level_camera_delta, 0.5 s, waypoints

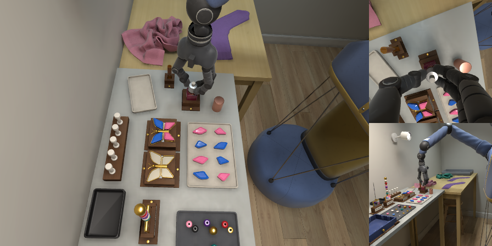R 58 545 452, 0 100 1, 92 0 -39, 13, tips 0 -18 175, 15 15 177, -15 20 177. Camera 637, 5 87 49, 100 -6 0

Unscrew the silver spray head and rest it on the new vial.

R500499497500386500487t500525488i500482492m500478491
